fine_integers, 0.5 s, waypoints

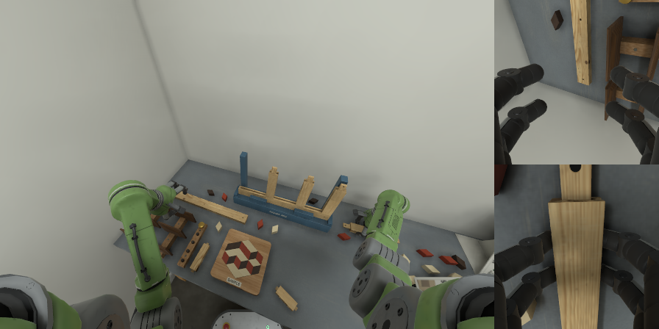R 474 -561 16, 1 0 -100, 95 -33 1, 32, tips 18 -24 146, 18 24 146, -18 24 146, -18 -24 146. L 477 270 280, 55 0 -83, -76 41 -51, 58, tips 19 37 146, 18 -37 146, -18 -37 147, -18 37 147. Base. Head 0 45. Camera 115 -2 831, 71 0 -71, 0 -100 0
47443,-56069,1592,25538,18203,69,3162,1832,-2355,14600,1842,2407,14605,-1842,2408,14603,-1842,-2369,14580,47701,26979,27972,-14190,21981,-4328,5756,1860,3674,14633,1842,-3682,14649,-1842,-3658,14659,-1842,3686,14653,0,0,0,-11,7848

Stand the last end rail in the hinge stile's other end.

47429,-56068,1786,25531,18194,62,1663,1831,276,13399,1842,-1419,12727,-1842,-1332,12756,-1842,1274,12779,47689,26979,27975,-14190,21980,-4331,5772,1860,3649,14637,1842,-3756,14651,-1842,-3658,14663,-1842,3771,14653,-1,18,3,-4,7848
